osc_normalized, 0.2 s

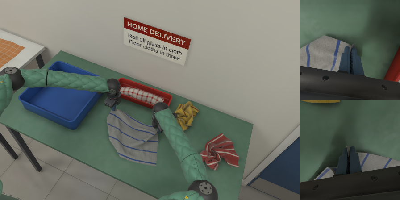R 869 -247 894, 3 -7 -100, -59 -81 4, 3. L 870 74 894, 0 0 -100, 100 0 0, 3. Camera 115 -472 2140, 58 24 -78, 47 -88 8

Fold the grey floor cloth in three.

[0.004, 0.005, -0.020, -0.101, -0.044, -0.163, 0.94, 0.006, 0.001, -0.018, 0.000, 0.000, 0.000, 0.94]
